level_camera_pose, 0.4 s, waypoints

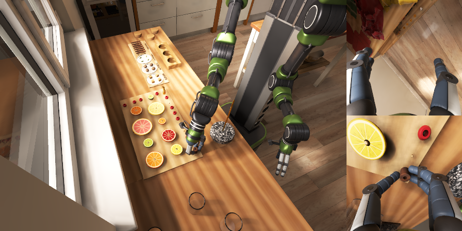R 95 769 403, 8 99 -7, 64 0 77, 18, tips 0 -18 146, 12 17 146, -12 17 146. L 537 922 398, -8 89 -45, 39 45 80, 126, tips 0 75 145, 12 -74 147, -12 -74 147. Base. Camera 1640, 0 79 61, 100 0 0
R524692351508599493564500577018t500500500i500500500m500500500 L634731350492589455539545580126t500500500i500500500m500500500 B500500500

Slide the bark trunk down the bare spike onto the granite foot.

R524692351508599493564500577000t500502500i500496500m500498499
